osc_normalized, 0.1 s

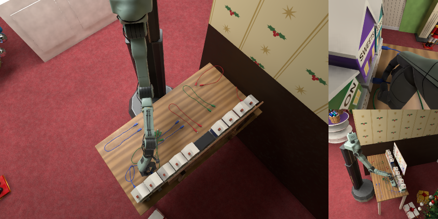R 775 37 26, 30 38 -88, 48 -85 -21, 0, tips 20 43 128, 26 68 131, 8 54 76, -13 51 67. Base. Camera 920 182 1485, -38 -3 -92, 1 100 -4

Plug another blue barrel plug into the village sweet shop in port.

[0.006, 0.006, 0.001, 0.000, 0.000, 0.000, 1.00, 0.000, 0.000, 0.000, 0.000, 0.000, 0.000, 0.000, 0.000, 0.000, 0.000, 0.000, 0.000, 0.000, 0.000, 0.000]
